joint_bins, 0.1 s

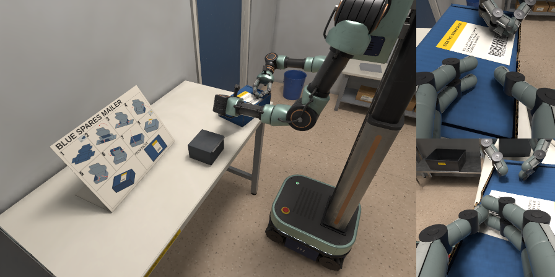R joints 6 -2 78 65 -94 -8, 417 -5 95, -11 92 -37, 99 12 1, 0, tips 0 -5 145, 12 4 146, -12 5 146. L joints 7 9 80 71 -90 -4, 453 94 97, 0 -89 -46, -100 1 -1, 18, tips 0 18 146, 12 -17 146, -12 -17 147. Torso joints 810. Base. Camera 20 1043 750, 44 -63 -64, -85 -53 -6

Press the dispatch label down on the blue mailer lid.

128 128 127 128 128 127 0 128 128 128 128 128 128 128 128 128 128 128 128 128 128 128 48 128 128 128 128 128 128 128 128 128 128 128 128 128
